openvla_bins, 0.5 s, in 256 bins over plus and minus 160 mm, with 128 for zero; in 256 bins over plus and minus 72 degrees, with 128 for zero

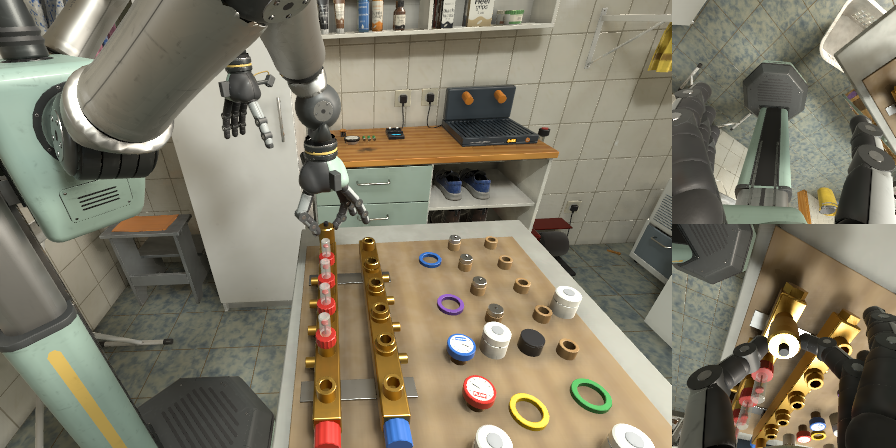R -20 2 693, 4 85 52, 86 -29 41, 26, tips 0 -23 144, 23 79 145, 0 21 146, -23 82 144. L -211 -217 844, 4 85 52, 72 34 -61, 126, tips 0 76 145, 23 -74 147, 0 -74 147, -23 -74 147. Base. Camera 482, -4 -85 -52

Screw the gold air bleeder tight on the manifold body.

128 128 128 128 125 126 60 128 111 135 128 128 128 128 153 139 128 130 127 128 128 128 128 128 128 255 128 128 128 128 128 128 128 128 128 128 128 128 128 128 128
